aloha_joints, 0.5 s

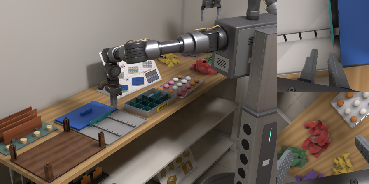R joints 133 6 -125 77 -73 48 154, 569 -129 411, 0 0 -100, 0 100 0, 110. L joints 85 91 -104 91 -72 0 6, 318 665 76, 0 -1 -100, 100 8 0, 20. Torso joints 758. Camera -1438 1388 991, 82 -41 -41, -45 -89 -1
[1.492, 1.580, -1.809, 1.593, -1.251, 0.000, 0.096, 0.18, 2.330, 0.103, -2.179, 1.339, -1.282, 0.845, 2.692, 1.00, 0.758]

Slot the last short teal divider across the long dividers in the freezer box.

[1.431, 1.554, -1.809, 1.258, -1.207, 0.112, 0.137, 0.18, 2.329, 0.103, -2.180, 1.338, -1.282, 0.846, 2.691, 1.00, 0.758]
